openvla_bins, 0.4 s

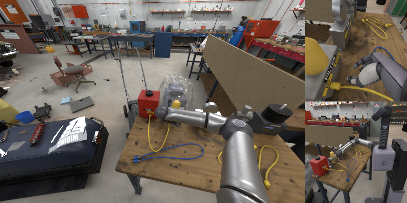R 146 123 670, 6 17 98, 85 52 -14, 14, tips 12 21 104, 12 59 105, 6 37 62, -8 34 55. Base. Camera 614, 0 -77 -64

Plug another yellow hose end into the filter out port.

201 142 112 125 162 137 45 128 128 128 128 128 128 128 128 128 128 128 128 128 128 128
